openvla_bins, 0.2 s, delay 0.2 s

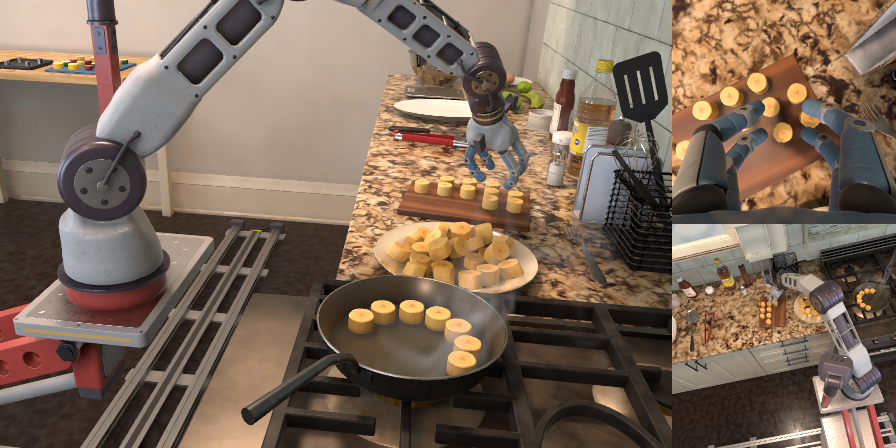R 329 -102 1261, 30 66 69, 74 29 -60, 40, tips 18 -28 147, 18 28 146, -18 28 147, -18 -28 146. Base. Camera 1398, 3 -92 -40

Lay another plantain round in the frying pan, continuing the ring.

126 140 134 128 128 128 72 128 130 128 128 126 128 128 125 128 128 130 128 128 128 128
